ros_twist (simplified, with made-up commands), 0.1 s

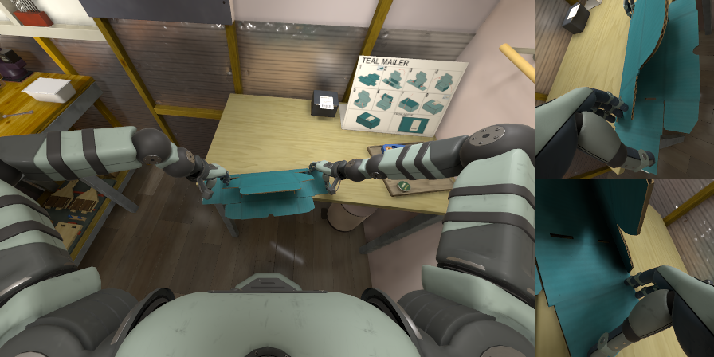R 529 -200 870, 2 2 -100, 83 56 3, 81, tips 11 -14 102, 17 87 105, 3 97 104, -10 84 102. L 421 162 980, -18 12 -98, -80 56 22, 63, tips 12 -2 104, 18 -77 105, 3 -78 105, -10 -78 102. Base. Head 0 58. Camera 120 3 1525, 53 0 -85, 0 -100 0

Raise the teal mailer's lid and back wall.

right_twist: {linear: {x: 0.000, y: 0.000, z: 0.000}, angular: {x: 0.00, y: 0.00, z: 0.00}}
right_gripper: {position: 0.079}
right_thumb: {thumb_x: 0.000, thumb_y: 0.000, thumb_z: 0.000}
right_index: {index_x: 0.000, index_y: 0.000, index_z: 0.000}
right_middle: {middle_x: 0.000, middle_y: 0.000, middle_z: 0.000}
right_ring: {ring_x: 0.000, ring_y: 0.000, ring_z: 0.000}
left_twist: {linear: {x: 0.131, y: 0.008, z: 0.089}, angular: {x: -0.10, y: -0.14, z: 0.22}}
left_gripper: {position: 0.063}
left_thumb: {thumb_x: 0.000, thumb_y: 0.000, thumb_z: 0.000}
left_index: {index_x: 0.000, index_y: 0.000, index_z: 0.000}
left_middle: {middle_x: 0.000, middle_y: 0.000, middle_z: 0.000}
left_ring: {ring_x: 0.000, ring_y: 0.000, ring_z: 0.000}
cmd_vel: {linear: {x: 0.000, y: 0.000}, angular: {z: 0.00}}
head: {pan: 0.00, tilt: 0.00}
